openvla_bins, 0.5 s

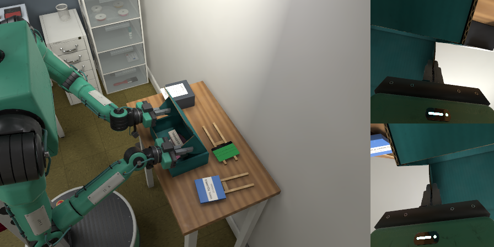R 15 94 1133, 91 -14 39, -37 -73 58, 2. L -76 -58 1263, 87 -20 44, -45 -68 58, 2. Base. Camera 1065, 1 -64 -76

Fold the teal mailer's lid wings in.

123 133 132 135 139 116 0 125 133 132 135 141 119 1 128 128 128
